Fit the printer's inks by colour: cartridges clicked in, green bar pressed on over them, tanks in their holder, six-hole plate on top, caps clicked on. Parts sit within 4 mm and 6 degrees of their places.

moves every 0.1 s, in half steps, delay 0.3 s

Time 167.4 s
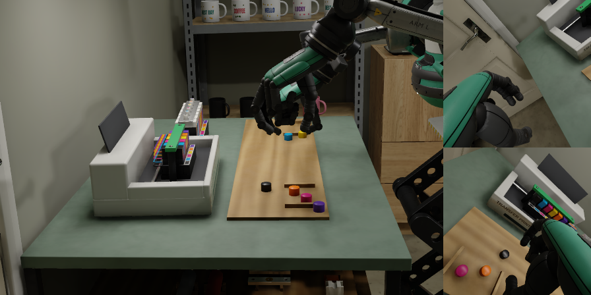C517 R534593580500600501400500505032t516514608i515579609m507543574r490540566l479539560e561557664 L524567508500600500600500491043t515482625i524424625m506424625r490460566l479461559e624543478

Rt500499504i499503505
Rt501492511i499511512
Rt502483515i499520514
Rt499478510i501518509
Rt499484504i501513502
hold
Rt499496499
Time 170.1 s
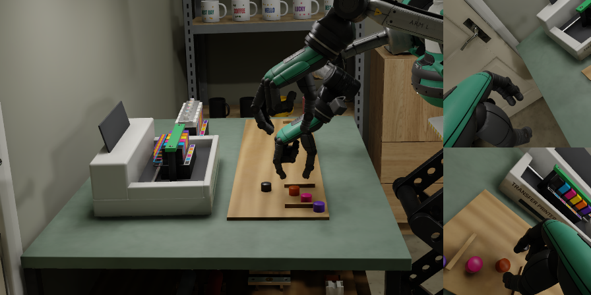C517 R534614580500600500400500505021t515521624i515571625m506543573r490540565l479539559e564566664 L524567508500600500600500491043t515482625i524424625m506424625r490460566l479461559e625543478

R500514500t500504500i500496500
R500506500t500504500i500496500
R500502500t500504500i500496500
Rt500504500i500496500
Rt500505499i500495499
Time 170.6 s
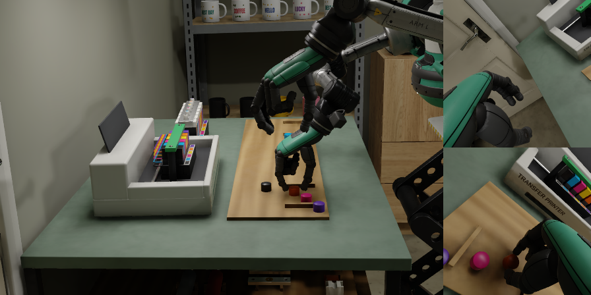C517 R534621580500600500400500505012t515527624i515565625m506543574r490540566l479539560e565569664 L524567508500600500600500491043t515482625i524424625m506424625r490460566l479461559e625543478

Rt501511496i502489496m501500498r500500497l500500497
Rt502517495i503484494m501500497l501500497
Rt501516495m500500497r500500497
Rt501517495i502484495m500500497r500500497l501501498
R499496502m500500497l501500498
R494482513m500500497r500500497l500500498
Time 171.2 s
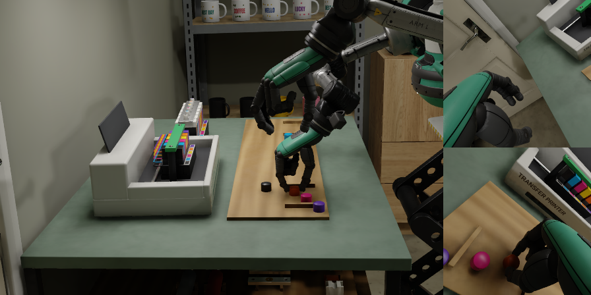C517 R534621580500600500400500505008t515530624i516562625m507543571r490540563l479539557e565570664 L524567508500600500600500491043t515482625i524424625m506424625r490460566l479461559e625543478

R487464529t502517495m500500497r500500497l500500498
R472456555e497472554
R461456579m500500497r500501497l500501498e500468575
R454458593e509470586
R455462596e517476583
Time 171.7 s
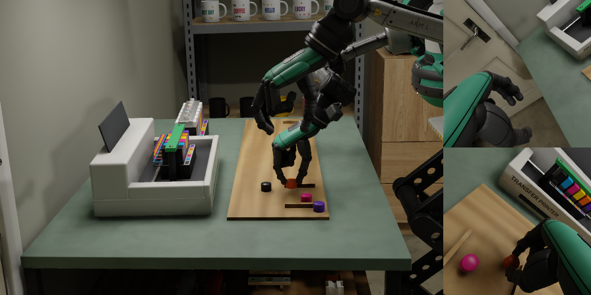C517 R532617583500600500400500505008t515530624i516562625m507543567r490540559l479540554e564568667 L524567508500600500600500491043t515482625i524424625m506424625r490460566l479461559e625543478

R453462595m500501498r499501499l500501499e523476579
R453466595e526476576
R453468597e529478571
R453470597m500501499r500502499e531480565
R451470596e532480559
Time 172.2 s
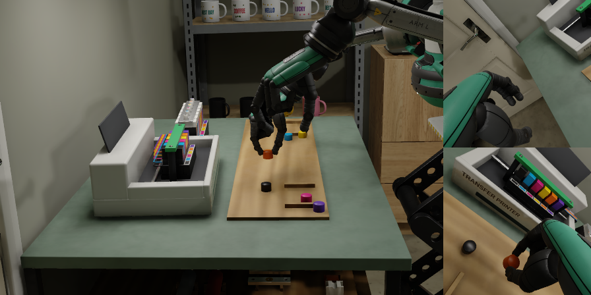C517 R520606607500600499400500505008t515530624i515562625m507544564r490541557l478541552e567561688 L524567508500600500600500491043t515482625i524424625m506424625r490460566l479461559e625543478

R451468596e533480553
R453470597e533482548
R453472597e532484541
R453474597e530486536
R453472597e528486531
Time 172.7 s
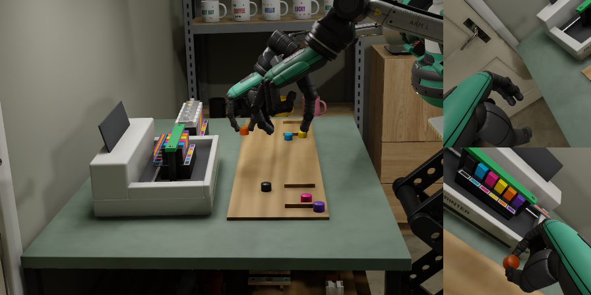C517 R507598632500600499400500505008t515530624i515562625m507545562r490543556l478541551e575555704 L524567508500600500600500491043t515482625i524424625m506424625r490460566l479461559e625543478

R453474597e523488526
R453474597e519488520
R453476597e515488516
R452474599
R452480599
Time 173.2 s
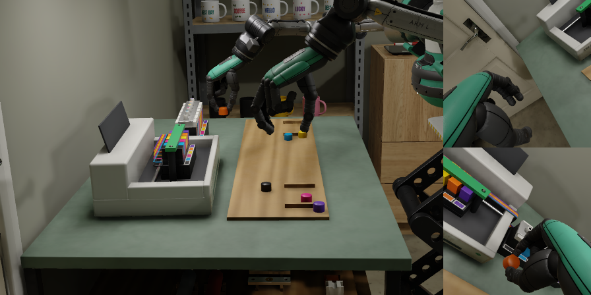C517 R494591658500600499400500505008t515530624i515562625m507545562r490543556l478541551e582552713 L524567508500600500600500491043t515482625i524424625m506424625r490460566l479461559e625543478

R452478599
R453480597
R453484595
R459490584
R466498568
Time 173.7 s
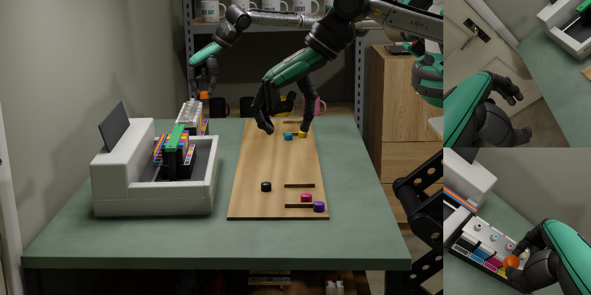C517 R482585683500600499400500505009t515530624i515562625m507545562r490543556l478541551e584549715 L524567508500600500600500491043t515482625i524424625m506424625r490460566l479461559e625543478

R476506546
R487514527
R497512512
hold
hold
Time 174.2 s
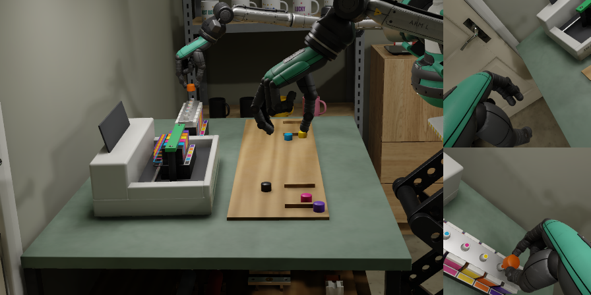C517 R472585701500600499400500505009t515530624i515562625m507545562r490543556l478541551e580548711 L524567508500600500600500491043t515482625i524424625m506424625r490460566l479461559e625543478

R499504497
R497508496497500501500
R499510497
R500510500498500499500
R502518501
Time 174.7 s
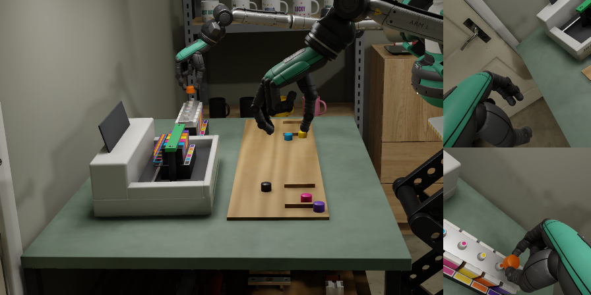C517 R472586702500600499400500505009t515530624i515562625m507545562r490543556l478541551e580549711 L524567508500600500600500491043t515482625i524424625m506424625r490460566l479461559e625543478

R500526500
R500532500e504506502
R500530500
R502518501
hold
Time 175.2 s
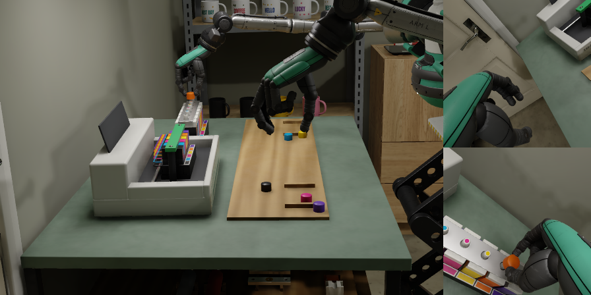C517 R472591702500600498400500505008t515530624i515562625m507545562r490543556l478541551e580551711 L524567508500600500600500491043t515482625i524424625m506424625r490460566l479461559e625543478

R500500500
hold
Rt502512497i502488496
R501502498t501504499i501496499
R501504498t500499500i500501500
Ri500501500
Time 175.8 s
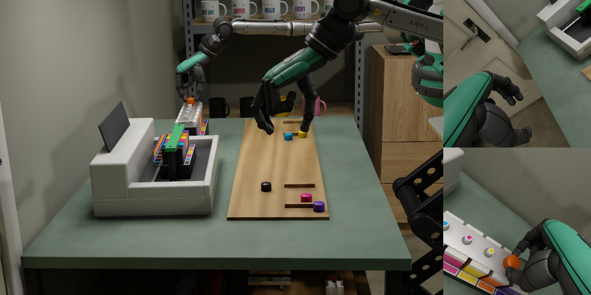C517 R472595702500600498400500505009t515530624i515562625m507545562r490543556l478541551e580552711 L524567508500600500600500491043t515482625i524424625m506424625r490460566l479461559e625543478

Rt500499500i500502500
R500500500t500498500i500502500
R500496500t500497500i500503500
R502484501
R506472501t500499500i500502500m500499504r500498503l500499502
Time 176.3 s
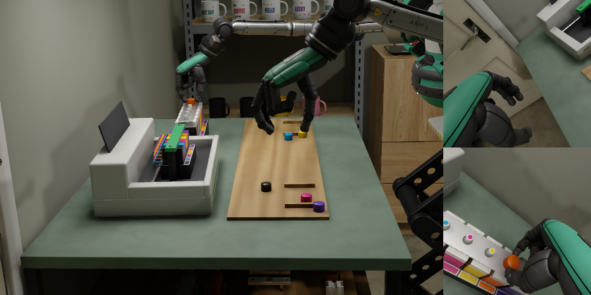C517 R472595702500600498400500505012t515528624i516565625m507545562r490543556l478541551e580552711 L524567508500600500600500491043t515482625i524424625m506424625r490460566l479461559e625543478

R524478500m500498507r500497504l501497503
R538490500m500499508r500498507l501498505
R530500503m500500506 L502500501
R513502501m500500505r500499503l500499503
R500510500m500500502r500500502l500500502
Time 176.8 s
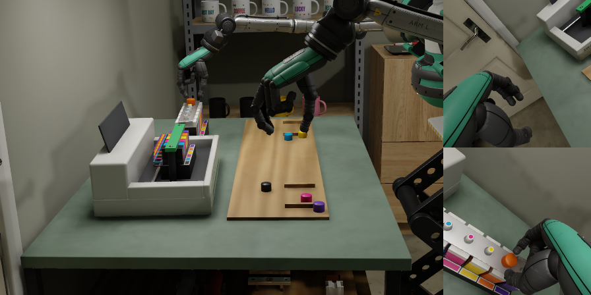C517 R475591701500600498400500505015t515525624i516568625m507543568r490541559l479539554e582551713 L524567508500600500600500491043t515482625i524424625m506424625r490460566l479461559e625543478

R498516499m499500502r500500502
R501524498i499501500r500500502l501500501
R503532499m500500501l500500501
R501536503i499503501r500500501
R501540503
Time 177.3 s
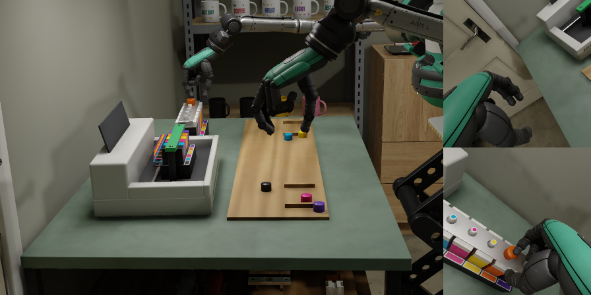C517 R477592702499600498400499505014t515525624i516566625m506543573r490540565l478539558e585552716 L524567508500600500600500491043t515482625i524424625m506424625r490460566l479461559e625543478

R501542503i499504502
Ri499506502
hold
Ri499508502
R504538502t500497500i499511502
R502518501500500496500t500493500i500517502
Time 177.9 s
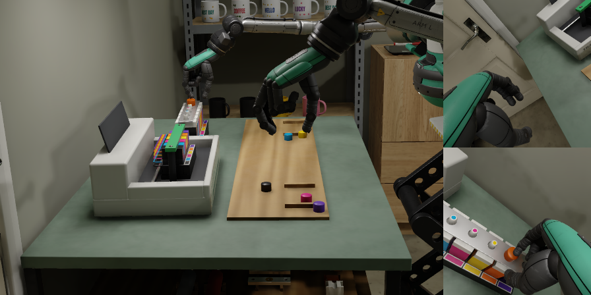C517 R477593701496600497400496505014t515525624i515565624m507543574r490540566l478539559e586553716 L525567508500600500600500491043t515482625i524424625m506424625r490460566l479461559e625543478

R499498497500500500500t500494500i500518502
R504488482i500518501
R514480460i500508500e508488506
R530480430501498498500i500495499e509484509
R541488411501494498500i500492499
R546500402i500493500
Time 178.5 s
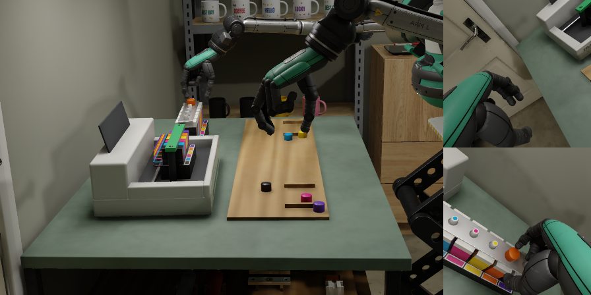C517 R478592700495600497400496505028t515519624i515582626m507543574r490540566l478539559e587553718 L524567509500600500600500491043t515482625i524424625m506424625r490460566l479461559e625543478

R544504401499494497500
R545508399499494497500
R545508399501494498500
R545508399501494498500
R545508399e483500485
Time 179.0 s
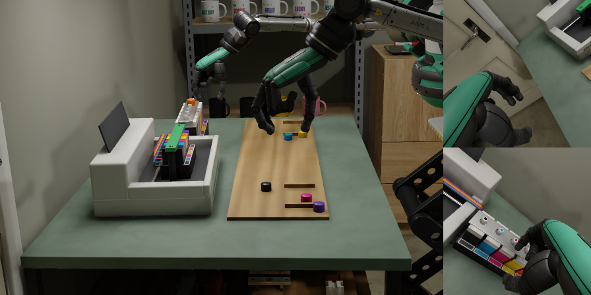C517 R488590678496600498400496501026t515519624i515576626m507543574r490540566l478539559e589551719 L524567508500600500600500491043t515482625i524424625m506424625r490460566l479461559e625543478

R544510401498494499500
R544510401500494500500
R544514401501494498500
R544512401501494498500
R544512401e464506459
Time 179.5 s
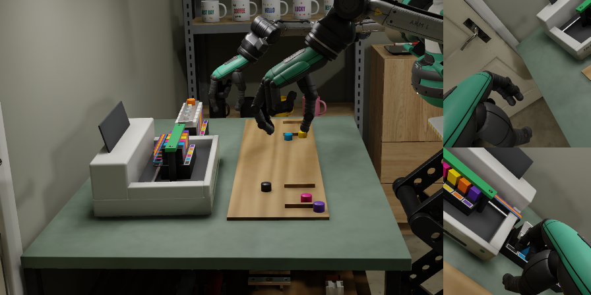C517 R499592652497600498400497497025t515519624i515575626m507543574r490540566l478539559e585552716 L524567508500600500600500491043t515482625i524424625m506424625r490460566l479461559e625543478

R544514401501496498500e462506454
R545514399500494500500e461508447
R545514399500494500500e463512443
R544514401501494498500e463512437
R543514403e465512433
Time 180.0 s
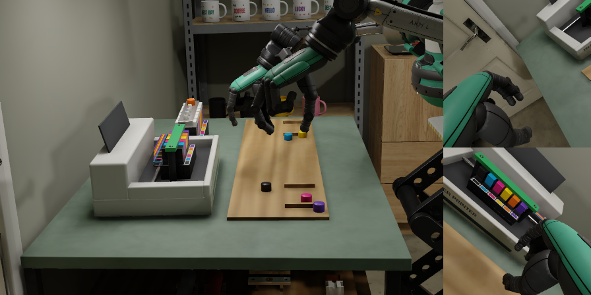C517 R511595627498600499400498492025t515519624i515575626m507543574r490540566l478539559e576555705 L524567508500600500600500491043t515482625i524424625m506424625r490460566l479461559e625543478

R545516404500496500500e468512428
R546516402500494500500e471512425
R544516401500494500500e474510418
R544518401501494498500e481510414
R544518401e486512412
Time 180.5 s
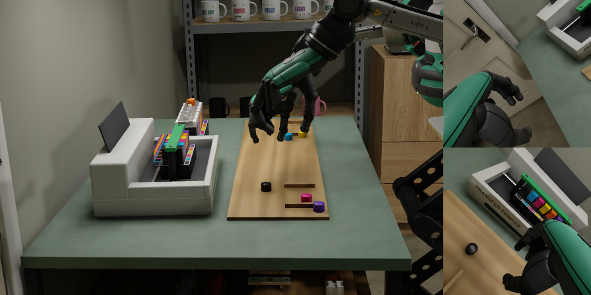C517 R523600601499600499401499488025t515519624i515575626m507543574r490540566l478539559e567558688 L524567508500600500600500491043t515482625i524424625m506424625r490460566l479461559e625543478

R544520401500494500500e490512412
R545524404500494500500e497512411
R541524407500494500500e503512413
R538524418e509510425
R530524435498496499500
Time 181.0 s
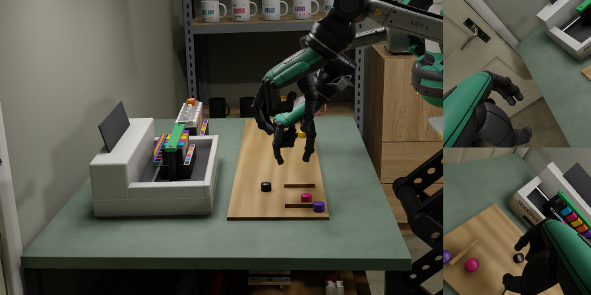C517 R534605575500600500401500483025t515519624i515575626m507543574r490540566l478539559e562561665 L524567508500600500600500491043t515482625i524424625m506424625r490460566l479461559e625543478

R519522458
R510524478
R503516493
hold
hold
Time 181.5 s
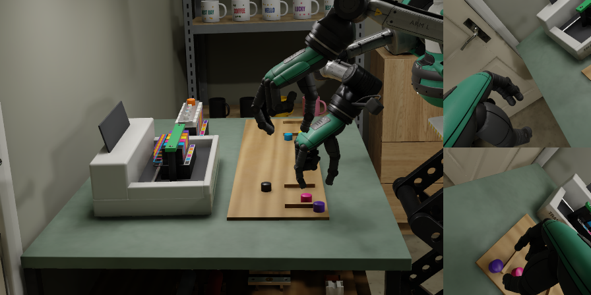C517 R543611556500600500402500479025t515519624i515575626m507543574r490540566l478539559e564564647 L524567508500600500600500491043t515482625i524424625m506424625r490460566l479461559e625543478

hold
R502512501t500504500i500493500e505518498
R502528501e512534499
R502534501t500504500i500493500e512532499
R500530500t500504500i500493500e507520499
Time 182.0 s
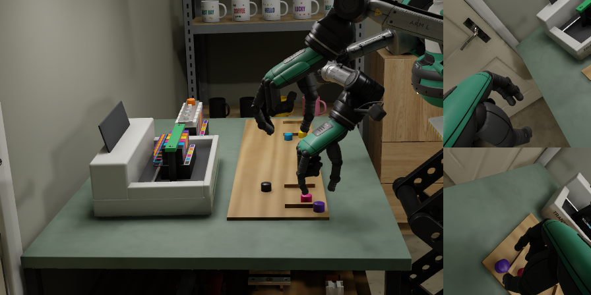C517 R544613555500600500402500479025t515519624i515575626m507543574r490540566l478539559e565565646 L524567508500600500600500491043t515482625i524424625m506424625r490460566l479461559e625543478

R500524500t500504500i500493500e507518499
R500516500t500504500i500493500e507520499
Rt500504500i501493500e509518500
R502502501t500505500i501493500
Rt500506499i501493498
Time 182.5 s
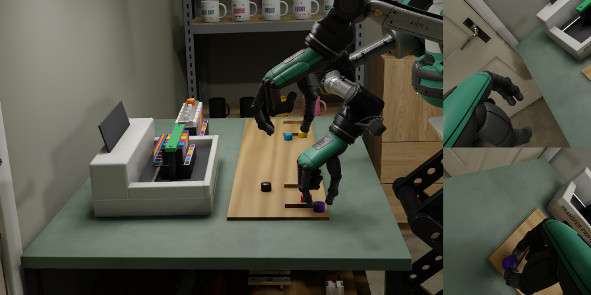C517 R544621555500600500402500479013t515525624i515563626m507543574r490540566l478539559e567571646 L524567508500600500600500491043t515482625i524424625m506424625r490460566l479461559e625543478

Rt501513497i502487495m500500497r500500497l501501498
R500502500t502518494i503482492l501501497
Ri503483493m500500497r500500497
Rt502520494i503481493m500500497r500500497l501500498
Rt502519495i503482494m500500497r500500497l501500498
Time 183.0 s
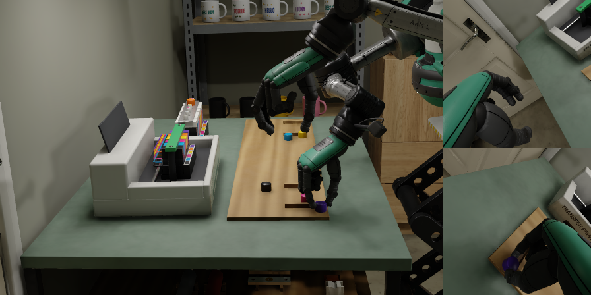C517 R544621555500600500402500479010t515527625i516559626m507543572r490540564l479539558e568574647 L524567508500600500600500491043t515482625i524424625m506424625r490460566l479461559e625543478

R499496502m500500497r500500497l500500498
R497476505
R492454516t502519495i503481493m500500497r500501497l500500498
R481436540500502500500
R469430567500504500500e476458562
R463436584500504500500m500500497r500501498l500501499e476452579
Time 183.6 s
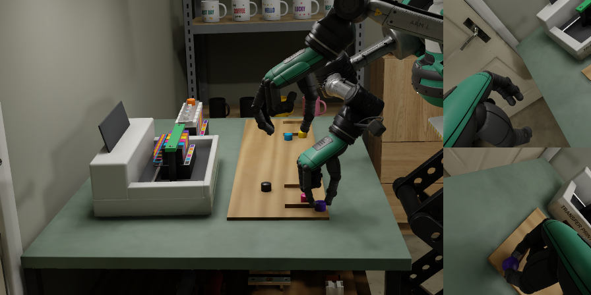C517 R544620555500600500402500479009t515527624i516559626m507544568r490540560l479540554e568573647 L524567508500600500600500491043t515482625i524424625m506424625r490460566l479461559e625543478

R459446593500504500500e485464584
R457456597501506498500e497478587
R454462598501506498500m500501499r499501499l500501499e504482586
R454464598500506500500
R455470601
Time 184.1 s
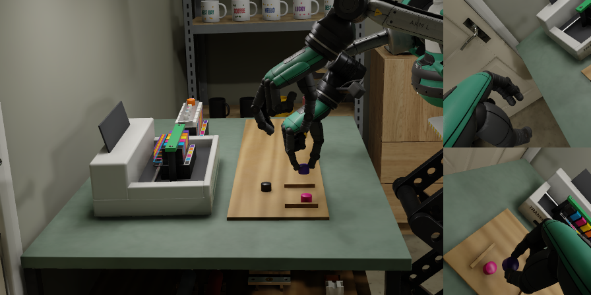C517 R536604572500600499402500482009t515527624i516559626m507544564r490542557l478540552e563565663 L524567508500600500600500491043t515482625i524424625m506424625r490460566l479461559e625543478

R455472601500504500500e523498579
R455474602500506500500
R455478602501506498500
R455478602503504499500
R455478602502504501500
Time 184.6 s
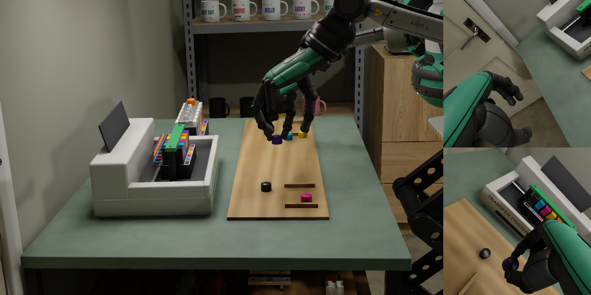C517 R524595598500600499401500486010t515527624i516559626m507545563r490542556l478541551e566561685 L524567508500600500600500491043t515482625i524424625m506424625r490460566l479461559e625543478

R455480602500506500500
R455482602500506500500e535484554
R454484604500506500500e535482547
R454484604500506500500e533484542 Le498504499
R454486604
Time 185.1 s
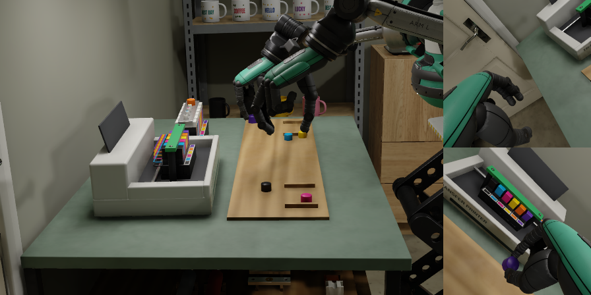C517 R512589625500600499400500491010t515527624i516559626m507545563r490542556l478541551e575560702 L524567508500600500600500491043t515482625i524424625m506424625r490460566l479461559e625543478

R455488602502504501500
R453486602502506501500
R454488604500506500500
R454490604500506500500
R454490604499506502500
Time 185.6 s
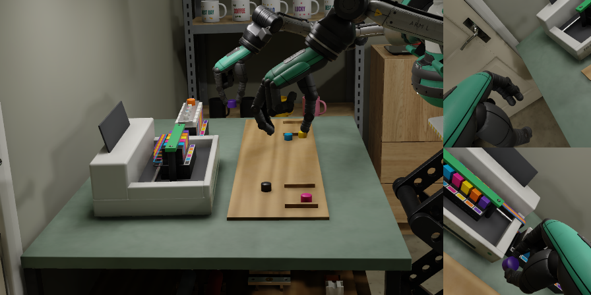C517 R500585652500600499400500495010t515527624i516559626m507545563r490542556l478541551e583556713 L524567508500600500600500491043t515482625i524424625m506424625r490460566l479461559e624544478

R454492604e506488507
R454492604502504501500e499486502
R455494602502506501500e491486496
R455498602500506500500
R453500602501506503500
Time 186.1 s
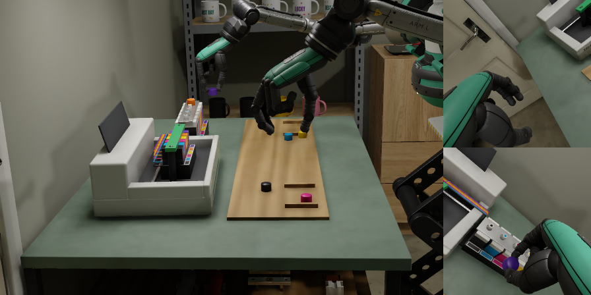C517 R487583679500600499400500500010t515527624i516559626m507545563r490542556l478541551e586554716 L524567508500600500600500491043t515482625i524424625m506424625r490460566l479461559e624544478

R460504590501506503500
R469508572
R478514547502502501500
R487516527
R496512509
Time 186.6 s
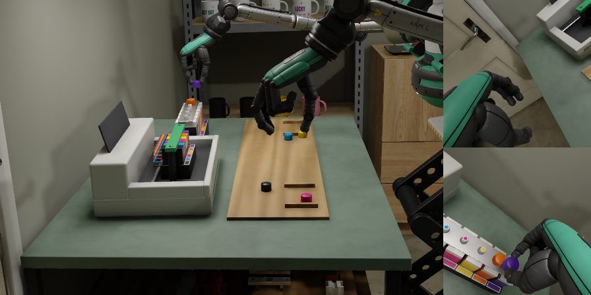C517 R475582705500600499400500505010t515527624i516559626m507545563r490542556l478541551e582552713 L524567508500600500600500491043t515482625i524424625m506424625r490460566l479461559e624544478

hold
hold
hold
R497506501498500499500
R497516501
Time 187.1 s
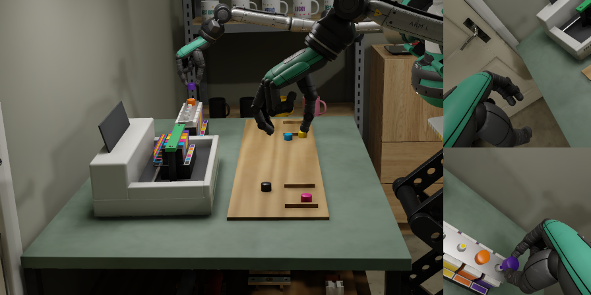C517 R472585712500600499400500505010t515527624i516559626m507545563r490542556l478541551e579552710 L524567508500600500600500491043t515482625i524424625m506424625r490460566l479461559e624544478

R498526499
R501530498
R500532500
R500530500
R500520500
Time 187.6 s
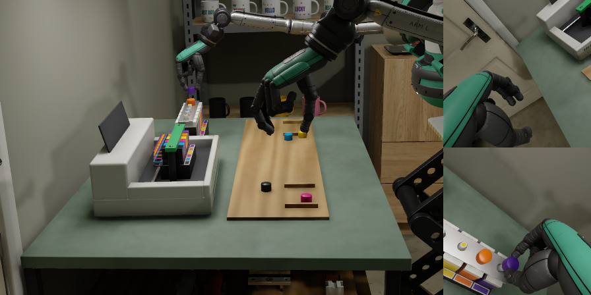C517 R472589712500600499400500506010t515527624i516559626m507545563r490542556l478541551e579553710 L524567508500600500600500491043t515482625i524424625m506424625r490460566l479461559e624544478

hold
hold
hold
R500502500t501510498i501490497
R500504500t500499500i500499500
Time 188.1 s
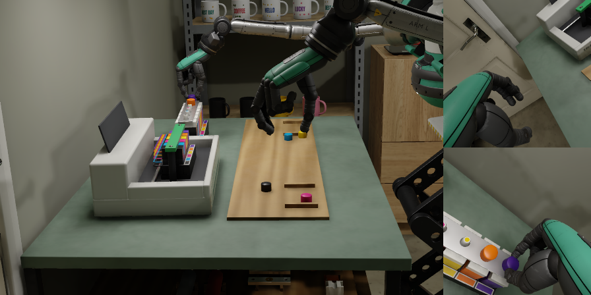C517 R472594712500600499400500506010t515527624i516559626m507545563r490542556l478541551e580555710 L524567508500600500600500491043t515482625i524424625m506424625r490460566l479461559e624544478

Ri500501500
Rt500499500i500501500
R500498500t500499500i500502500
R502494501t500498500i499503500
R502484501t500495500i499509499m500499504r500500503l500500502
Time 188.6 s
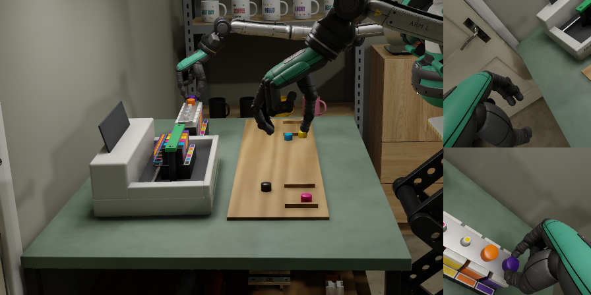C517 R471595712500600499400500506013t515525625i515560626m507545563r490542556l478541551e580556710 L524567508500600500600500491043t515482625i524424625m506424625r490460566l479461559e624544478

R508476502t500497500i499507499r500499504l500499503
R527480499t500500499i500504499m499499508r500498507l501497504
R542492500t500503500l501498505
R533500500t500504500m500501504r500500504l500500503
R513504500m500500502r500500502l500501503
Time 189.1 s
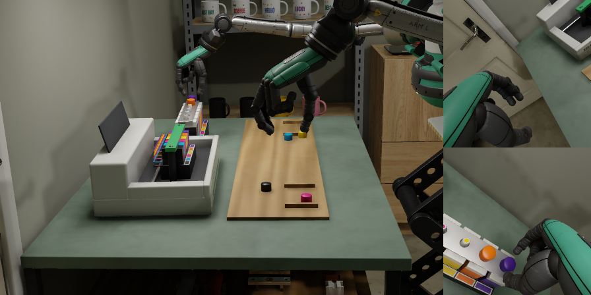C517 R473592712500600499400500505020t515521625i515568626m507544566r490541559l478541553e580555710 L524567508500600500600500491043t515482625i524424625m506424625r490460566l479461559e624544478

R501512498m500500502r500500502l501500502
R498520499m500500502r500500502
R502528501m500500502e502502501
R504538502r500500501l500500501
R503544504
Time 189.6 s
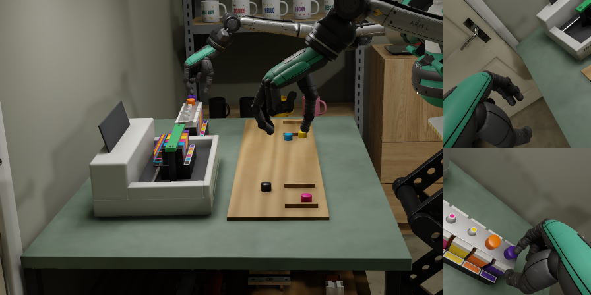C517 R478592712499600499400499506015t515525625i515568625m506543572r490540565l479539559e586556716 L524567508500600500600500491043t515482625i524424625m506424625r490460566l479461559e624544478

R501550503
R501550503i500502502
R504550502
Ri500504503
Ri500505503
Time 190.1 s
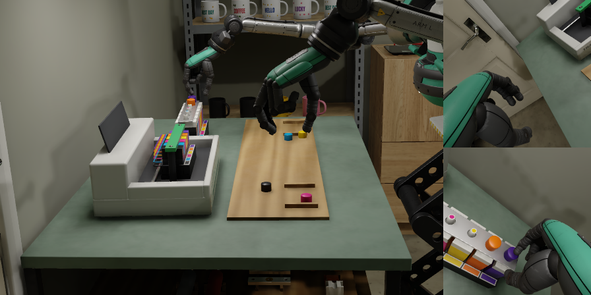C517 R477593712495600498400495506014t515525625i515566624m506543574r490540566l478539560e587556716 L525567508499600500600501491043t515482625i524424625m506424625r490460566l479461559e625543478

R504546502t500497500i500509503
R501524503501500494500t500493500i500514502
R498500499501500498500t500494500i500516501
R501482487500500500500i500516501
R510468469i500509500
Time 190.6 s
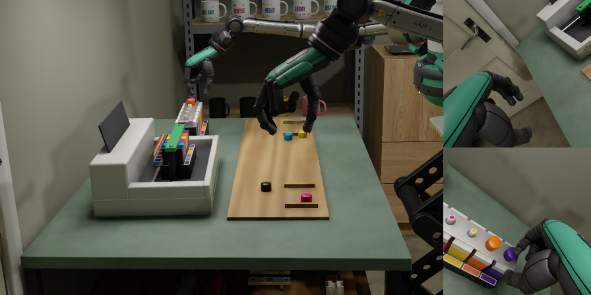C517 R478592712495600498400495506016t515524625i515566626m506543574r490540566l478539560e587556717 L525567508499600500600501491043t515482625i524424625m506424625r490460566l479461559e624543478

R527464437501496498500i500497499
R539474412501494498500i500493499
R541490402499494497500
R539500401499494497500e508500506
R540504400499494497500e503498504
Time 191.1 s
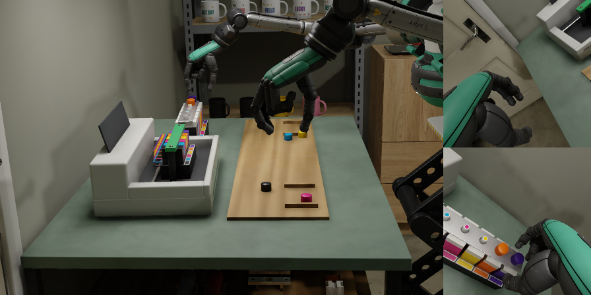C517 R481587703495600499400495504027t515519625i515579626m506543574r490540566l478539560e589555719 L524567508500600500600500491043t515482625i524424625m506424625r490460566l479461559e624543478

R542506400499494497500
R543506399499494497500
R543508399501494498500
R542512400
R539514401499494497500
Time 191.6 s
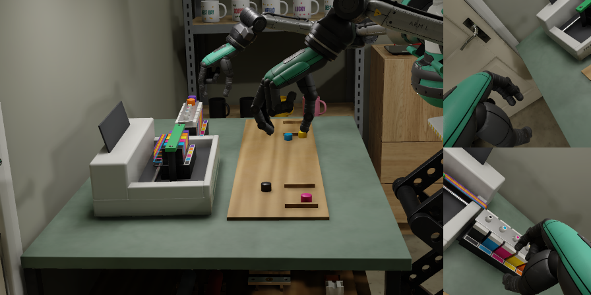C517 R492587677496600499400496500025t515519625i515575626m506543574r490540566l478539560e591556720 L524567508500600500600500491043t515482625i524424625m506424625r490460566l479461559e624544478

R539514401499494497500e475508477
R542514400500494500500e472506474
R542514400500494500500
R542516400
R541518402499494497500
